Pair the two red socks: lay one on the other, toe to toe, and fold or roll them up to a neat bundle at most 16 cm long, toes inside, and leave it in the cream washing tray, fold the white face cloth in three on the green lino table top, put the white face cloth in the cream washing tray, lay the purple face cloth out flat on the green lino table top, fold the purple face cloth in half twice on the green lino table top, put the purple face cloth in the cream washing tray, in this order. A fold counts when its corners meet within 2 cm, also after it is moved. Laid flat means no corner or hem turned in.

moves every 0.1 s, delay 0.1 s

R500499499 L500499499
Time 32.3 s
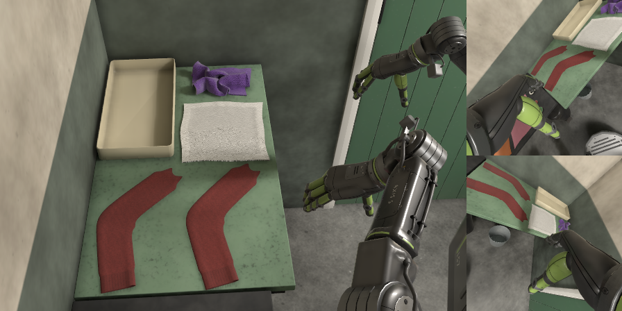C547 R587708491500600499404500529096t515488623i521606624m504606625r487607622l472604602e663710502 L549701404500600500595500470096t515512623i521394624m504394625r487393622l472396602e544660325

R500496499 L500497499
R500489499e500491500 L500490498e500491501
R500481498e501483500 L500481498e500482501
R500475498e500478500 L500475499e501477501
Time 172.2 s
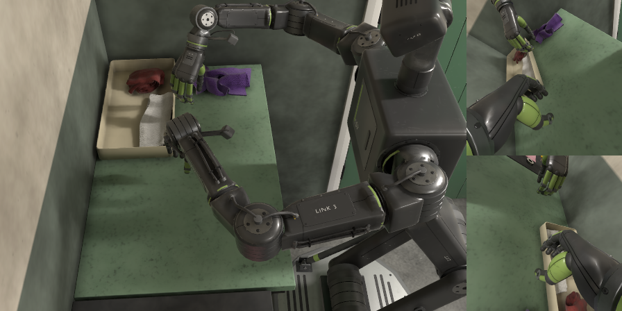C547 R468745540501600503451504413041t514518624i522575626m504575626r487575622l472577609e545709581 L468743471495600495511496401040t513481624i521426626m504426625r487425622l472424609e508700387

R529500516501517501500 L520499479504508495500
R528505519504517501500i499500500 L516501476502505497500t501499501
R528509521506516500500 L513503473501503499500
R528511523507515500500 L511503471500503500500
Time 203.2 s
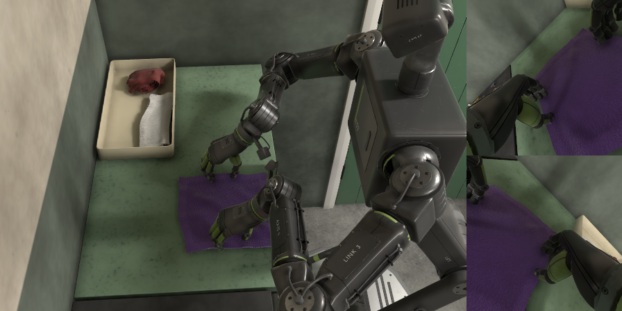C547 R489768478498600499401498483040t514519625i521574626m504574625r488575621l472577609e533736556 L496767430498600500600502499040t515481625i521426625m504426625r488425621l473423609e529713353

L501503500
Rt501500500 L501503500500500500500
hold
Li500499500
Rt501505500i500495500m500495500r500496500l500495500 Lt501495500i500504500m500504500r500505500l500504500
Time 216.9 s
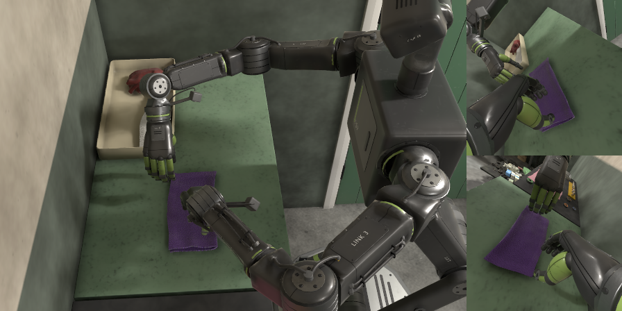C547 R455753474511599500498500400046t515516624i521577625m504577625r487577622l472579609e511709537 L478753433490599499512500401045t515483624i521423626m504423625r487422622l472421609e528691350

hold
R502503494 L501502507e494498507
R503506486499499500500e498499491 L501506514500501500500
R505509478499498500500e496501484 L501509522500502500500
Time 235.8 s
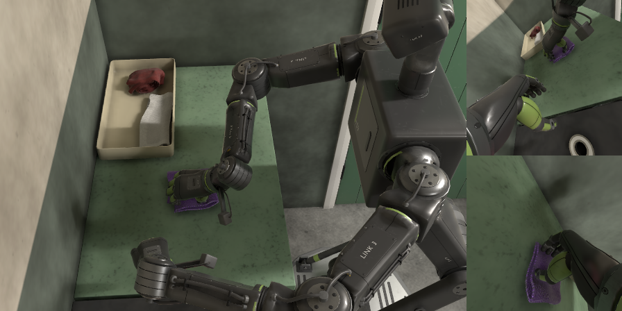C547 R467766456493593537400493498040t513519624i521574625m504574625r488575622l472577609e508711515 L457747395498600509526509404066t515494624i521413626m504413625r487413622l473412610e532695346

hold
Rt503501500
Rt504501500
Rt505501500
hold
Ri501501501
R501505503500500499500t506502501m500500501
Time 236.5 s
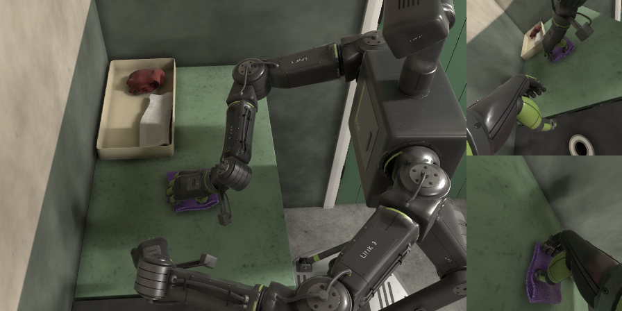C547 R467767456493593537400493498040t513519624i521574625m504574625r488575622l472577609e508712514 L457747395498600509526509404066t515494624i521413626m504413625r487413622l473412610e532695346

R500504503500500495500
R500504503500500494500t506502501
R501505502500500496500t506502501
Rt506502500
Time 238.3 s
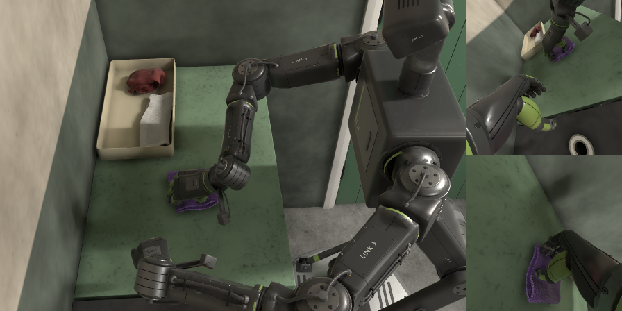C547 R467766456495592538400495498035t513519625i521570626m504568626r488568622l472569609e508712514 L457747395498600509526509404066t515494624i521413626m504413625r487413622l473412610e532695346

Ri500492499m500494499r500495500l500495500
Ri500491499m500494499r500495500l500495500
Ri500492499m500494500r500495500l500495500
Ri500493499m500495500r500495500l500496500
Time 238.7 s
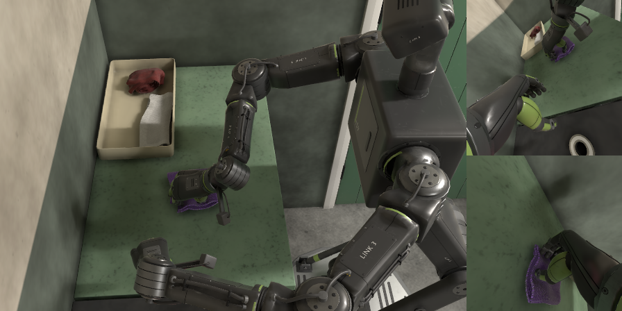C547 R466766456495593538400495498030t513519625i521564626m504563625r488562622l472563609e508712514 L457747395498600509526509404066t515494624i521413626m504413625r487413622l473412610e532695346

Ri500498499m500495500r500495500l500496500
Rm500494499r500495500l500495500
Rm500494499r500495500
Rm500493499r500495500l501495500
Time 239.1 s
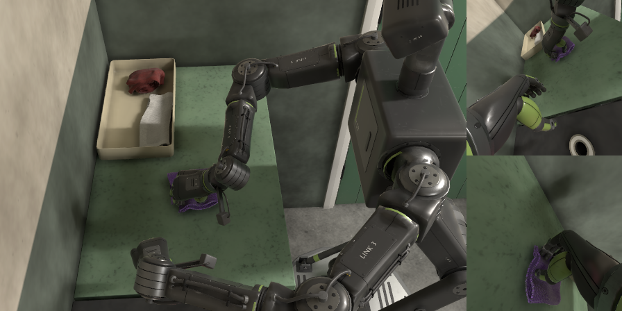C547 R466766456495593538400495498026t513518625i520562626m504558626r488555622l472557609e508712514 L457747395498600509526509404066t515494624i521413626m504413625r487413622l473412610e532695346

Rm500493499r500495500l501495500
Rm500493499r500495500l500495500
Ri501500500m500493499r500495500l500495500
Rt502506500m500497499r500501500l500499500
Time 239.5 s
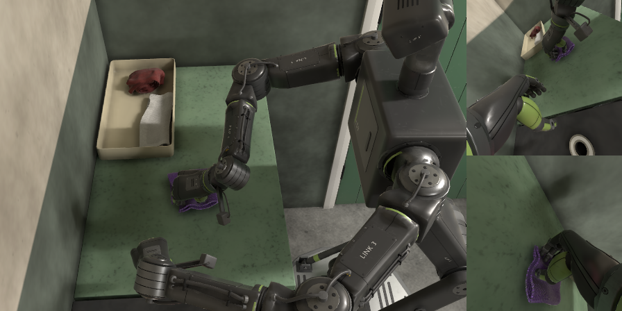C547 R467766456495592538400495498023t513519625i520562625m504553626r488550622l472552609e508712514 L457747395498600509526509404066t515494624i521413626m504413625r487413622l473412610e532695346

Rt503520496i500493498m500496497l500502500
Rt505535490i499485495m501492495r500502500
Rt507543483i499479492m501489494l500501500
Rt506534485i499480492m501490495r500498500l500499500
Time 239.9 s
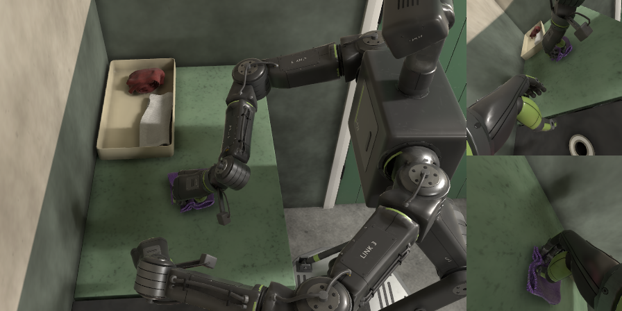C547 R467767456495592538400495498007t513531623i521558624m504548624r488550622l472552609e508712514 L457747395498600509526509404066t515494624i521413626m504413625r487413622l473412610e532695346

Rt506531485m501488495r500497500l500497500
R502502502t506531485i499482492
Rt506532485i501482493m502487494
R502502501
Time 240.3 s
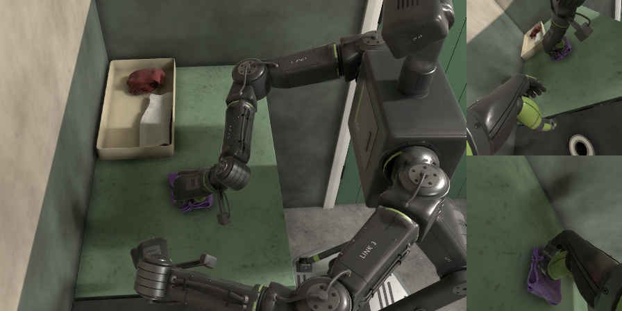C547 R467767457494592538400495498001t515536622i520553624m506549626r487548622l472550609e508712514 L457747395498600509526509404066t515494624i521413626m504413625r487413622l473412610e532695346

R502502501t505533484i499482492
Rt507534484i503481492e499497498
R501500503t507534483
R501497503t506534483i501480491
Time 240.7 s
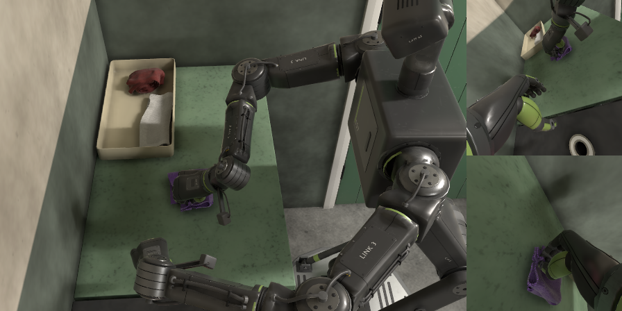C547 R467766457494592538400495498000t514536623i519553625m502548626r488547622l472549609e508710514 L457747395498600509526509404066t515494624i521413626m504413625r487413622l473412610e532695346

R501493503499501500500t506535482
R501488505i499480490
R500484507500503500500
R499482510500505500500
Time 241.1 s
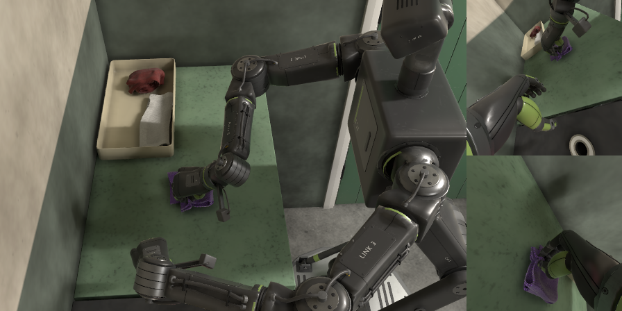C547 R467764457495593537400495499000t515537623i521552625m502548626r488547622l472549609e508709516 L457747395498600509526509404066t515494624i521413626m504413625r487413622l473412610e532695346

R498483510500505500500
R499487508500504500500
R499491505500503500500
R500496503
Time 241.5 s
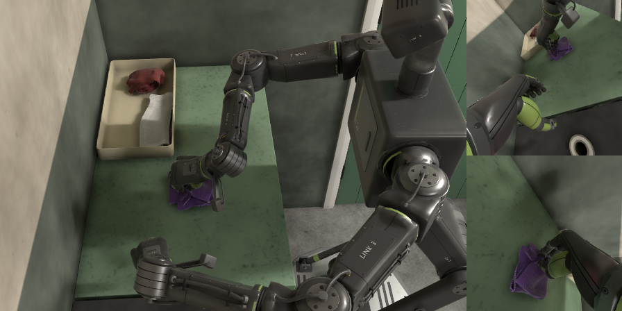C547 R466757461497593538400495506000t515538623i522552625m502548626r488547622l472549609e507706517 L457747395498600509526509404066t515494624i521413626m504413625r487413622l473412610e532695346

hold
hold
hold
R501497504497500500500 L501499506500498500500t500488500i500510500m500511500r500511500l499508500
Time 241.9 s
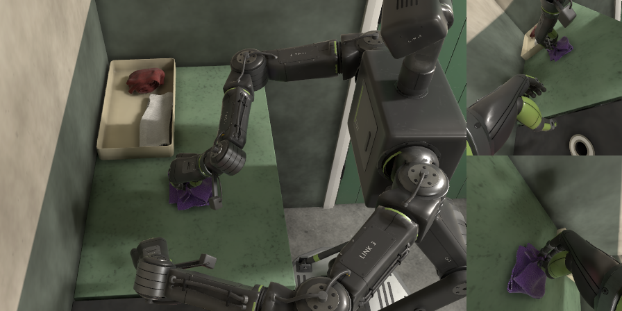C547 R465757462498593538400495507000t515538623i522552625m502548626r488547622l472549609e507706517 L457747395498600509526509404066t515494624i521413626m504413625r487413622l473412610e532695346

R501494507494499500500 L500500511499496500500t500487500i500511500m500512500r500512500l499509500
R501490512490498501500 L500502520498492500500t500488500i500511500m500512500r500512500l500508499
R502487516486498501500 L499503527498489500500t500490500i500512500m500512500r500512500l500508499e496493503
R502486518483497500500e508500542 L499504531498488500500t500491500i500508500m500505500r500505500l500510500
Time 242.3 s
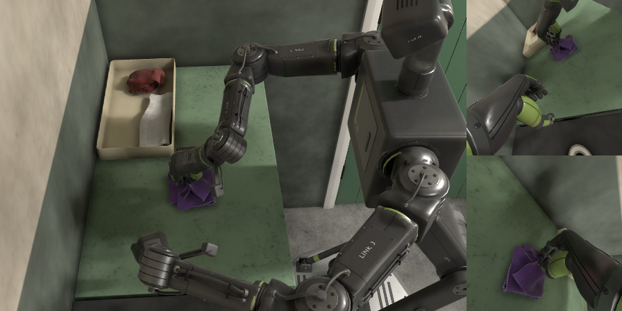C547 R465754464496596527400495505000t515538623i522552625m502548626r488547622l472549609e508706524 L457748401498600507535507406041t515481624i521424626m504426625r487425622l473422609e532695346

R502487518482497500500e512502544 L499503532498487500500t500493500i500506500m500505500r500506500l500505500
R501488518482497500500e515503543 L499504532499488500500t500497500i500504500m500503500l500505500
R502492517482496500500 L499505532499489500500t500499499i500503499m500502499l500502500
R502493516482495500500 L500506533499489500500t501489497i500508498m500504499
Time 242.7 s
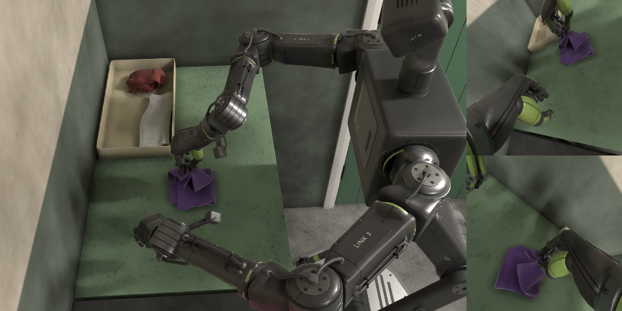C547 R466749471496600500400496502000t516538623i522552625m502548626r488547622l472549609e512707543 L456751414498600504551505414026t515474624i521433626m504432625r487432622l472430609e529691349

R502493516483496500500 L500505532499489500500t500496499i500503499m500501499
R502494516483496500500 L500506534500489500500t501491498i500505499m500503500
R502495515485496500500 L500506536500489500500t501488496i500506498m500504499
R502496511489497500500 L501508540499490500500t499505502i500496501m500499501
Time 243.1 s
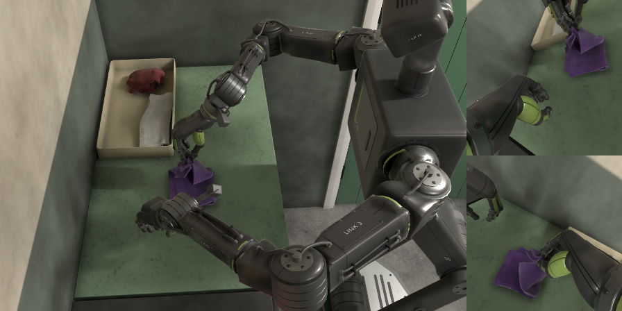C547 R466746477496597474400495497000t516539623i522552625m502548626r488547622l472549609e522710559 L455754429498600503565503424014t516466622i521439624m504435624r487433622l472431609e523687356

R501496506493498500500 L502510545499490500500t499509503
L502511547500490500500e479497538
L502511546501491500500e481502538
R501499500 L502509536501493501500e486504531
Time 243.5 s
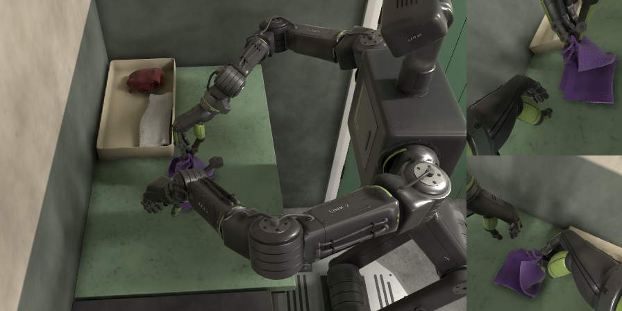C547 R466746479497594466400495495000t516539623i522552625m502548626r488547622l472549609e527711565 L456759448498600501575502434022t515472624i521434625m504434625r487433622l472431609e515685370

L502506523500495501500e492504520
L502502510500497500500e496504510
L501499502
hold
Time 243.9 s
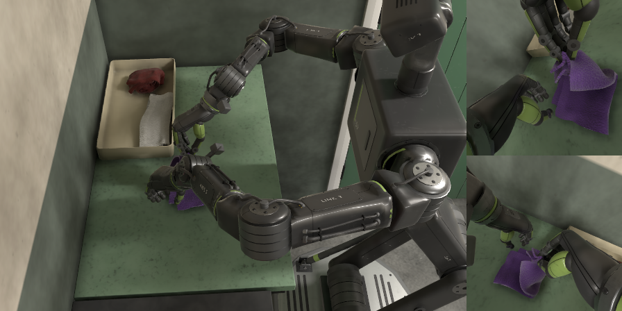C547 R466745479497594466400495495000t516539623i522552625m502548626r488547622l472549609e527711565 L456761457498600501579502439023t515472624i521434625m504434625r487433622l472431609e511686379

hold
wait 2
R501499498
hold
L501499498
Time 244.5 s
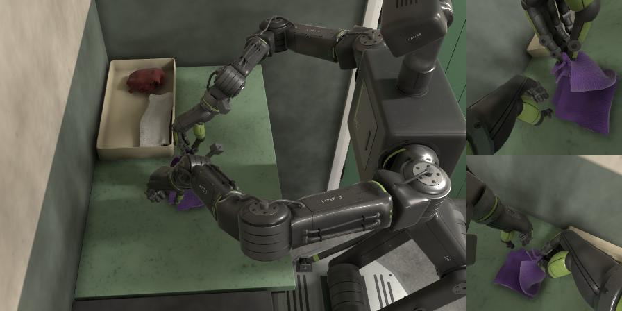C547 R466746479497594466400495495000t516539623i522552625m502548626r488547622l472549609e527711565 L456761457498600501579502439023t515472624i521434625m504434625r487433622l472431609e510686379

hold
hold
hold
L503502500
L504505500500499500500
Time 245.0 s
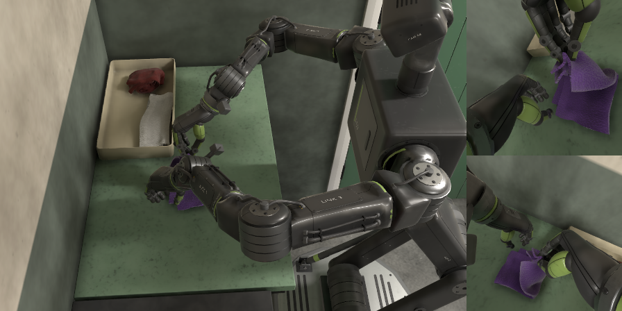C547 R466746479497594466400495495000t516539623i522552625m502548626r488547622l472549609e527711565 L456761457498600501579502439023t515472624i521434625m504434625r487433622l472431609e511686379

L504508500500498500500
L504510500
L503509500500499501500
L502508500
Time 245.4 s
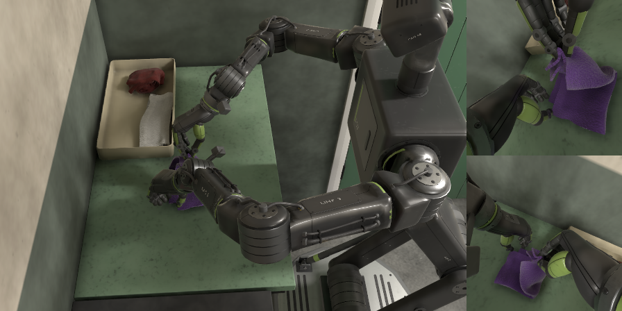C547 R466746479497594466400495495000t516539623i522552625m502548626r488547622l472549609e527711565 L457766457498600501580502440023t515472624i521434625m504434625r487433622l472431609e510689379

L501505500
L501503500
hold
hold
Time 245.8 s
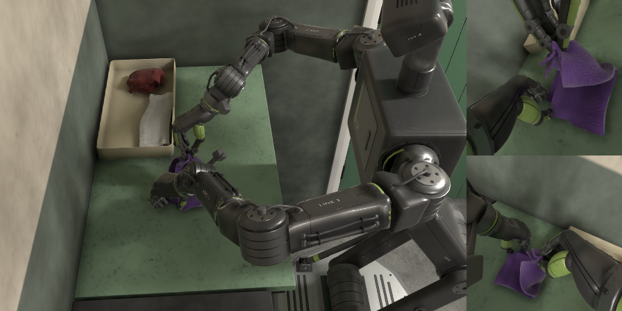C547 R466746479497594466400495495000t516539623i522552625m502548626r488547622l472549609e527711565 L457768457497600501580503441023t515472625i521434625m504434625r487433622l472431609e510691379

R501499499 L501501499500498500500t500494500i500504500m500505500r500506500l500505500
L502500499500497500500
L502500499500497500500t500494500i500504500m500505500r500506500l500506500
L501501499500496500500t500494500i500505500m500505500r501506500l500506500
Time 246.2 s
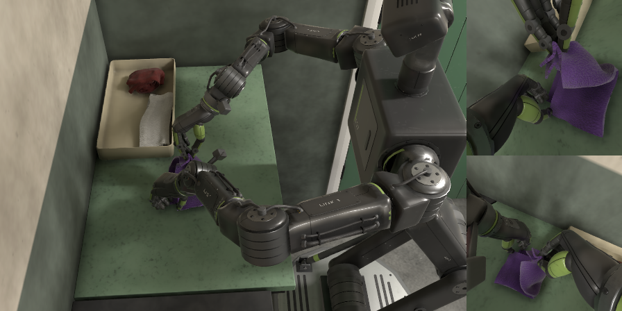C547 R466746479497594466400495495000t516539623i522552625m502548626r488547622l472549609e527711565 L457767457497600501582503443016t515469625i521437625m504438625r487438622l472435609e510691379

L502500499500496500500t500494500i500505500m500505500l500506500
L502500499500496500500i500505500
L502501499500496500500t501491497i500504499m500502499r500505500l500505500
L502501500500497500500t503479492i499511496m500506498r500505500l500505500
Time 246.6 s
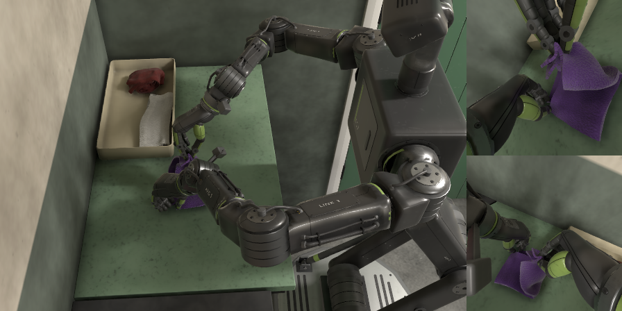C547 R466746479497594466400495495000t516539623i522552625m502548626r488547622l472549609e527711565 L457767457498600501585503448006t514464625i521441626m504443625r488443622l472442609e510691379

L502500499500497500500t503474489i499514495m500507497
L502500499500496500500t502484493i499510496m500505498
L501499499t502491496i500507497m500502499
Lt500511504i500499501m500497502r500496500l500495500
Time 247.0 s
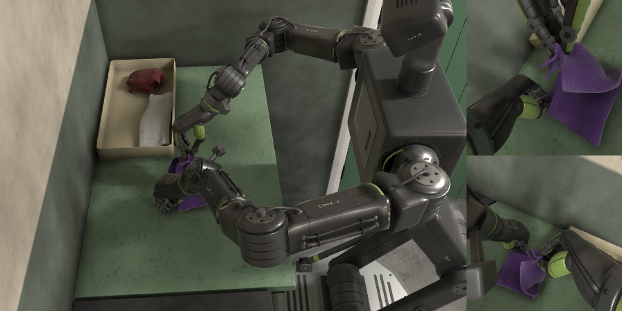C547 R466746479497594466400495495000t516539623i522552625m502548626r488547622l472549609e527711565 L458768457498600501588503452000t514452621i521445625m504447624r488448622l472446609e510692379

Lm500497501
Lt500509503
Lm500499500
hold
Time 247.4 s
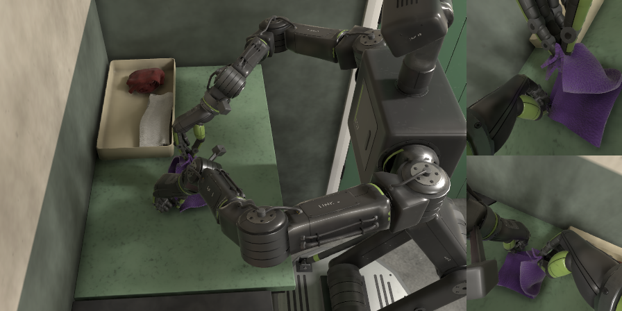C547 R466746479497594466400495495000t516539623i522552625m502548626r488547622l472549609e527711565 L458768457498600501588503452002t515462624i521445625m504444625r488444622l472441609e510692380

L501500499i500498501
hold
L501499499
Re499500499 L501494499e500494501
L501490499500501500500i500497501
L501492500i500499500
L501496500i500501499
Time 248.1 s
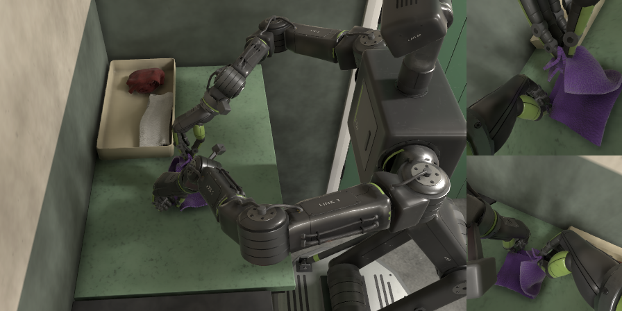C547 R466746478497594466400495495000t516539623i522552625m502548626r488547622l472549609e527711565 L458766457498600501588502452003t515462624i521443626m504444625r488444622l472441610e510690379

hold
hold
L501497499t500506500i500494500m500494500r500494500l501494500
L501496499500501501500t500512500i500488500m500489500r500488500l500490500
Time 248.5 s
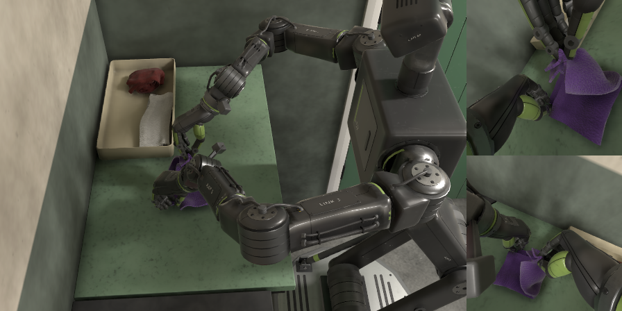C547 R466746479497594466400495495000t516539623i522552625m502548626r488547622l472549609e527711565 L458765457498600501587502451003t515462624i521444625m504444625r488444622l472441610e510690379

L501496499r500491499l500490500
L502497499501502500500r500494500
L504498499501503500500
L505499499501504501500
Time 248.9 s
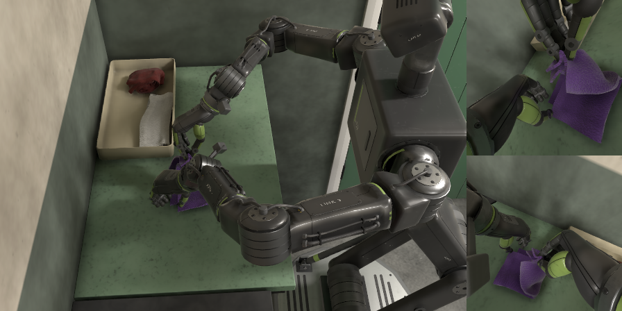C547 R466746479497594466400495495000t516539623i522552625m502548626r488547622l472549609e527711565 L458764457497600502586503449025t515473624i521433625m504433625r488433622l472431610e510689379

L506499499500504501500
L506500499500503501500
L503499500500502500500
hold
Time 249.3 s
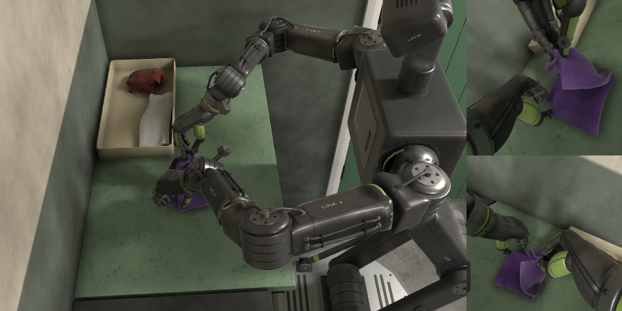C547 R466746479497594466400495495000t516539623i522552625m502548626r488547622l472549609e527711565 L460764457496600502583505445026t515474624i521432625m504433625r488433622l472430610e511689377

hold
hold
L499501500500501500500
L496504501500503499500
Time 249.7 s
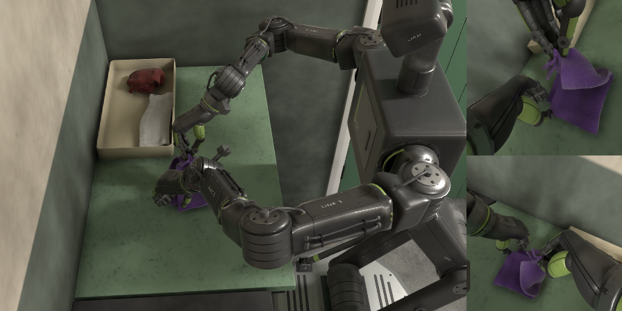C547 R466746479497594466400495495000t516539623i522552625m502548626r488547622l472549609e527711565 L460764457497600502583504444026t515474624i521432625m504433625r488433622l472430610e511689377

L496507502
L498507501499501500500
L500506500499501500500
L501505500
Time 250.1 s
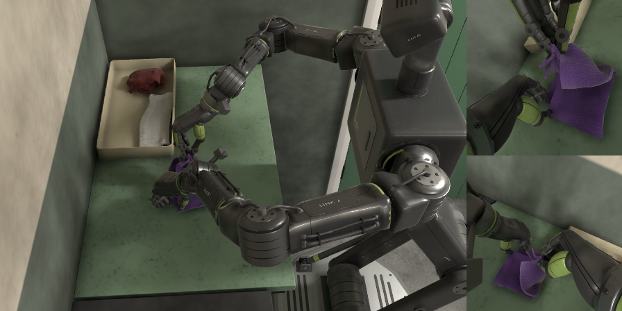C547 R466746479497594466400495495000t516539623i522552625m502548626r488547622l472549609e527711565 L458767457498600501581503442026t515474624i521433625m504433625r488433622l472430610e510691379

L502504499
hold
Lt501499500
hold
L501503499t501494500i500505500m500505500r500506500l500506500
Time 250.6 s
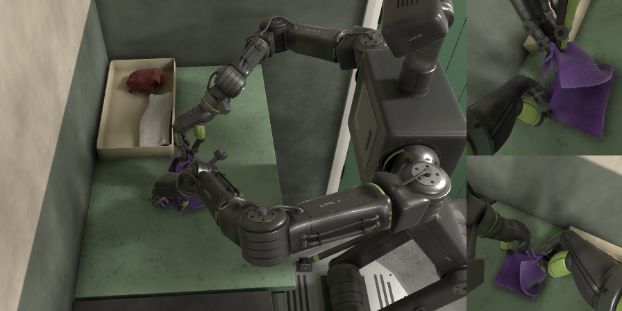C547 R467746479497594466400495495000t516539623i522552625m502548626r488547622l472549609e527711565 L458768457498600501581503442026t515474624i521433625m504433625r488433622l472430610e510691379

L500503500500504500500t500495500i500510500
L499503500501507501500t500494500m500505500r500506500l501506500e500498501
L498503500501509501500t500500499i500505500m500505500r500505500l501505500
L498503499501509501500t500497499i500501500m501500500r500506500l500506500
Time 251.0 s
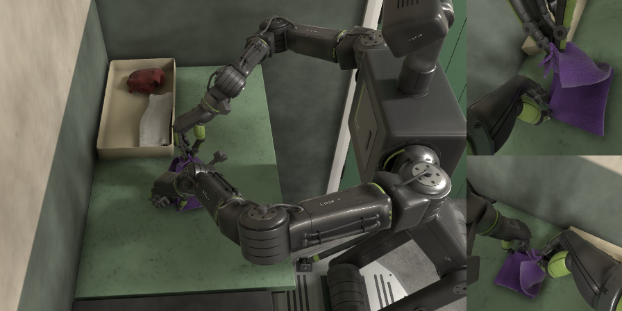C547 R467746478497594466400495495000t516539623i522552625m502548626r488547622l472549609e527712565 L457767458497600503577504436018t515473625i521440625m504438625r488439622l472437610e510690379

L498504499501509501500t501482495i500507497m500503498l500505500
L497503499501509501500t502468489i499514495m500506497
L497503500501509501500t504461482i499518492m500509496
L498501501501509501500t504472485m500508497r500501500l500501500
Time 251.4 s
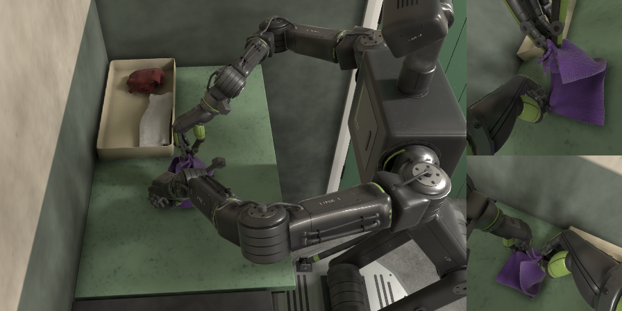C547 R466746478497594466400495495000t516539623i522552625m502548626r488547622l472549609e527712565 L456768458497600504568506427000t516457620i520447623m504443623r488444622l472442610e510690380

L500500500500508501500t504482490i500514493r500503500l500502500
L500500500500507501500t504486493i500513494m500504499l500503500
L501500500500507500500t504489495i498512495r500503500
L501500500500506500500t500515507i498493503m500496503r500498500l500499500e501505499
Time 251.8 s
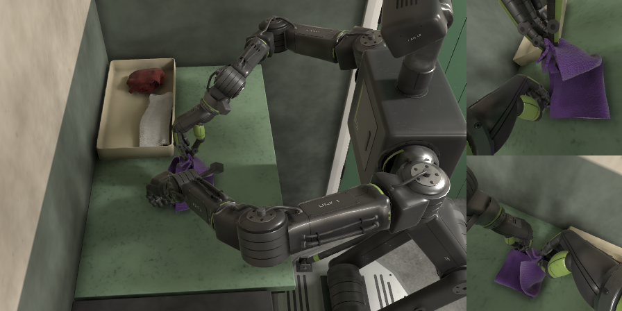C547 R466746478497594466400495495000t516539623i522552625m502548626r488547622l472549609e527712565 L455768459496600505558506418000t514449618i523449623m504446623r488447622l472445610e510693379

L501500499500503500500i498493503r500495500l500495500
Li499493502
Li499493502
L501499500500500500500t501507502i499493502
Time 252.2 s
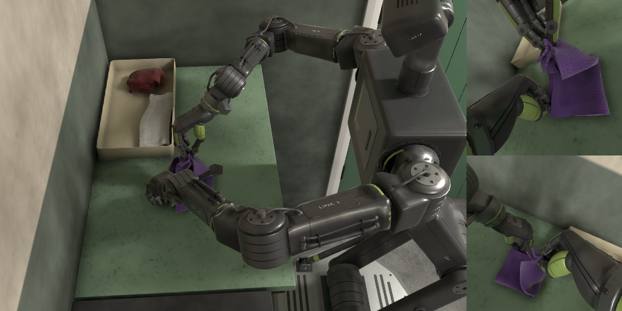C547 R466746479497594466400495495000t516539623i522552625m502548626r488547622l472549609e527711565 L455768459496600506555507417000t515459623i520445624m504442625r488443622l472441610e510693379

Lt501507502i500494502
Lt501507502i500495502
Lt500506502i501496501
Lt500506502i501497501
L502501498t500506501i501499500
L502502498t500506501
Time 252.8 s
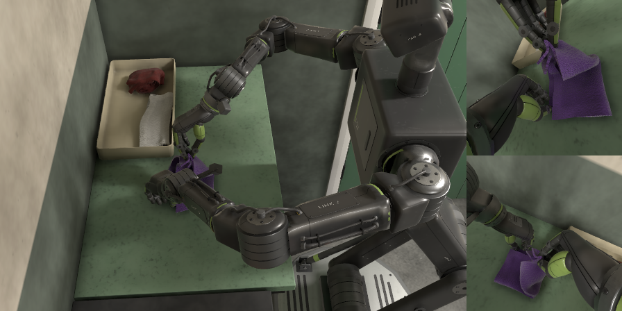C547 R466746479497594466400495495000t516539623i522552625m502548626r488547622l472549609e527711565 L454767459496600506555507417007t515463624i521439627m504442625r488442622l472440610e510693379

L503503498i500501499
L503503498
L503503498499501499500t500503501i500502499
L503503498i500503500
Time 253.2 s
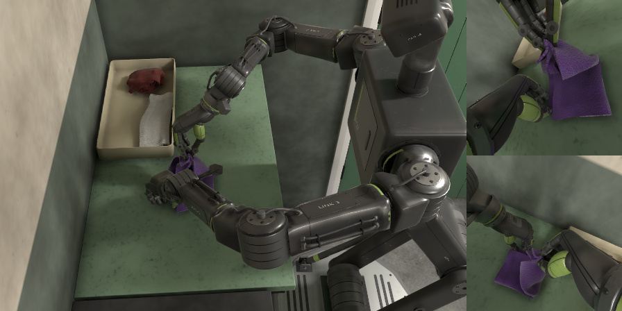C547 R466746479497594466400495495000t516539623i522552625m502548626r488547622l472549609e527711565 L455768459496600506555507417009t515465625i521439626m504442625r488442622l472440610e510693379

Lt500503501
Li500503500
Li500503499
L503503497t500502500i500504498
R501499501498500500500 L504503493
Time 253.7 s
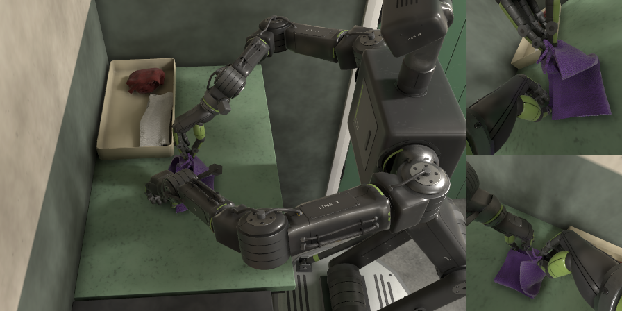C547 R466746479497594466400495495000t516539623i522552625m502548626r488547622l472549609e527711565 L455768459496600506554507416007t515465625i521442625m504442625r488442622l472440610e510693379

R501500503495500500500 L504503488
R502501506491499500500 L505503481
R502502508488499499500 L506503476
R502503508487499499500 L506502473i500501500
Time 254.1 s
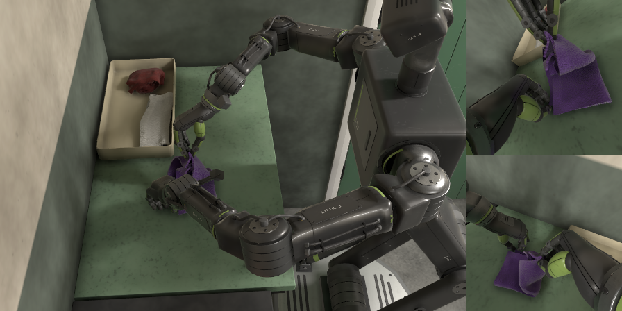C547 R467746480498590457400495494000t516539623i522552625m502547626r488547622l472549609e530713568 L456768454496600505554507416005t516463624i521443625m504442625r488442622l472440610e512693375

R501505507487499500500 L506502473
R501508505489500500500 L505502472t499505502i500500501e510500481
R501510503490500499500 L506502472t498506502i500499501
R502512501491499499500t504532483 L506502472
